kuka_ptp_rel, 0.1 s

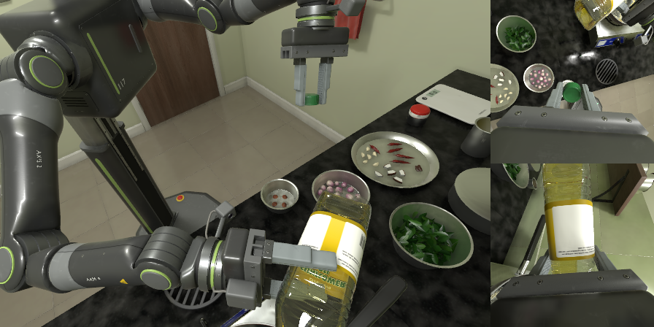R joints 15 53 93 41 -20 94, 670 -495 313, 100 3 -6, 5 15 99, 74. L joints 94 -13 26 36 -97 159, 645 -178 372, 0 -41 -91, -87 -45 20, 35. Torso joints 775. Camera 643 -629 664, -22 66 -72, 97 20 -12

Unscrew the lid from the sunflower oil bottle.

R: PTP_REL {A1 -0.22, A2 -0.21, A3 -0.22, A4 0.18, A5 -0.01, A6 -1.62}
R: GRIP(64.5)
L: PTP_REL {A1 -0.02, A2 -0.01, A3 0.05, A4 -0.01, A5 -0.02, A6 0.02}
L: GRIP(27.4)
